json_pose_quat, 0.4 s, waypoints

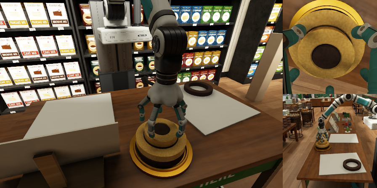R 701 -8 122, 0 0 -100, 62 78 0, 122, tips 0 -72 147, 64 -21 147, 40 54 148, -40 55 147, -64 -22 147. Base. Camera 1014 -205 431, -82 32 -48, 37 93 -1
{"arm": {"position": [0.701, -0.008, 0.122], "rotation": [0.000, 0.330, 0.944, 0.000], "gripper": 0.122, "thumb": [0.000, -0.072, 0.147], "index": [0.064, -0.021, 0.147], "middle": [0.040, 0.054, 0.148], "ring": [-0.040, 0.055, 0.147], "little": [-0.064, -0.022, 0.147]}, "base": [0.000, 0.000, 0.000]}

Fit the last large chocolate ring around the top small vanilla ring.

{"arm": {"position": [0.648, 0.068, 0.132], "rotation": [-0.001, 0.329, 0.944, 0.000], "gripper": 0.156, "thumb": [0.000, -0.088, 0.146], "index": [0.082, -0.026, 0.146], "middle": [0.051, 0.070, 0.147], "ring": [-0.051, 0.070, 0.146], "little": [-0.083, -0.027, 0.146]}}
